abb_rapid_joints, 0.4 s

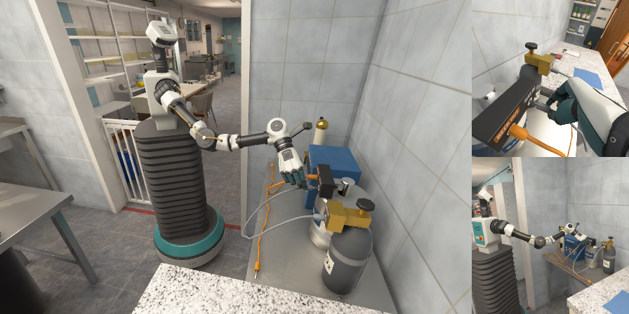R joints 40 47 57 -10 -77 96, 464 -754 269, 38 -29 -88, -38 -91 14, 0, tips 3 37 124, 16 58 126, 6 44 72, -10 40 63, -21 40 57. Torso joints 392. Base. Camera 102 -1275 711, 19 85 -49, 97 -23 -1
MoveAbsJ [39.9,46.6,57.4,-9.5,-77.3,96.0], vmax, fine, tool0;
g_MoveTo 0.0;
Set_thumb [2.9,36.8,123.7];
Set_index [15.7,57.9,125.7];
Set_middle [5.9,43.7,71.5];
Set_ring [-9.6,40.3,63.3];
Set_little [-21.2,39.7,57.3];
Set_torso [391.7];
Set_base [0.0,0.0,0.0];

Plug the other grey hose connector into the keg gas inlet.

MoveAbsJ [34.5,48.5,63.5,-6.6,-78.8,99.0], vmax, fine, tool0;
g_MoveTo 13.2;
Set_thumb [14.5,26.0,125.0];
Set_index [14.8,67.8,125.7];
Set_middle [5.9,43.7,73.5];
Set_ring [-9.6,40.3,65.3];
Set_little [-21.2,39.7,59.3];
Set_base [0.4,-0.2,0.1];
